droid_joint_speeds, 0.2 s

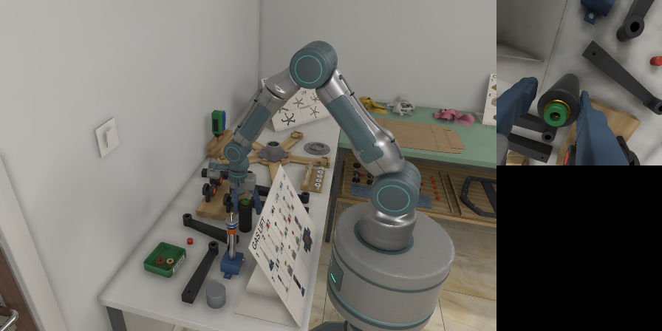R joints 25 35 114 0 30 75, 478 -207 85, 0 0 -100, 99 -16 0, 66. Torso joints 164. Base. Camera 446 853 908, 0 -86 -52, -100 -1 1

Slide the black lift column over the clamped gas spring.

[0.00, 0.00, -0.01, 0.01, 0.02, 0.00, 0.54, 0.000, 0.000, 0.000, 0.00]
